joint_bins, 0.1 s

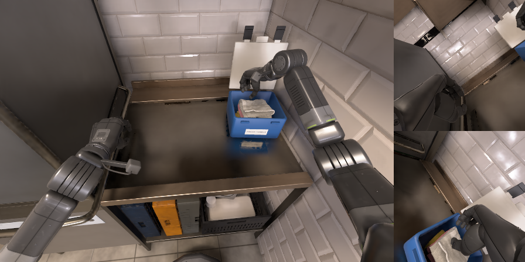R joints 59 29 -26 70 46 -73 -12, 660 -279 1075, 16 -4 -99, 91 40 13, 31, tips 15 24 124, 21 70 125, 4 71 125, -12 72 122, -28 74 109. L joints 15 35 -25 137 -3 -68 41, 463 178 1077, 61 -5 -79, -79 6 -61, 18, tips 15 -30 124, 21 -64 125, 4 -63 125, -13 -64 122, -27 -66 109. Torso joints 381. Base. Head -6 46. Camera 73 -8 1475, 69 -7 -72, -10 -100 0

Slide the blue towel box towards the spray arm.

130 127 127 124 137 127 111 90 128 128 128 128 128 128 128 128 128 128 128 128 128 128 128 128 128 128 128 128 128 128 49 128 128 128 128 128 128 128 128 128 128 128 128 128 128 128 128 128 128 128 128 128
